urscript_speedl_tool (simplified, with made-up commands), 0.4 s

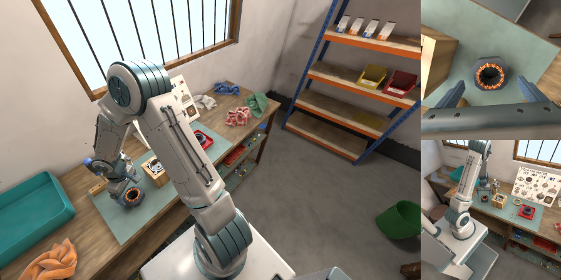R -345 687 345, 0 100 0, -23 0 -97, 103. Base. Camera 780, 0 73 68, 100 0 0

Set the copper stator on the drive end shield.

speedl(in_tool([0.003, 0.000, 0.058, 0.00, 0.00, 0.00]), a=5)
rq_move(17)
set_base([0.000, 0.000, 0.000])
